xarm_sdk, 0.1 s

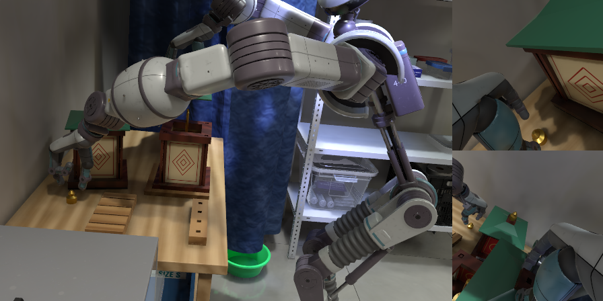R 591 198 1122, 0 0 -100, 94 33 0, 31, tips 22 31 153, 30 82 154, 6 83 154. L 761 542 864, -1 0 -100, -100 -7 1, 26, tips 22 -26 153, 22 -91 154, 8 -54 93. Base. Camera 80 1475 1410, 25 -90 -35, -95 -30 10
right.set_servo_cartesian([591.0, 197.9, 1122.5, 180.0, 0.0, 109.2])
right.set_gripper_position(220)
right.move_thumb(21.6, 31.0, 153.0)
right.move_index(29.9, 81.8, 154.5)
right.move_middle(5.9, 82.5, 154.3)
left.set_servo_cartesian([760.5, 542.3, 864.2, 179.7, 0.1, -86.1])
left.set_gripper_position(186)
left.move_thumb(21.7, -26.0, 153.1)
left.move_index(22.4, -90.5, 154.5)
left.move_middle(8.4, -54.3, 93.2)
base.move(0.0, 0.0, 0.0)

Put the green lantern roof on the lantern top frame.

right.set_servo_cartesian([560.6, 245.4, 1126.4, 179.9, -0.3, 109.0])
right.set_gripper_position(115)
right.move_thumb(23.4, 48.4, 148.3)
right.move_index(29.8, 70.2, 151.4)
right.move_middle(6.1, 76.0, 152.2)
left.set_servo_cartesian([760.2, 542.5, 863.7, 179.7, 0.0, -86.1])
left.set_gripper_position(185)
left.move_thumb(21.5, -25.9, 153.2)
left.move_index(22.4, -90.6, 154.4)
left.move_middle(8.4, -54.3, 93.3)
base.move(0.1, 0.1, 0.0)
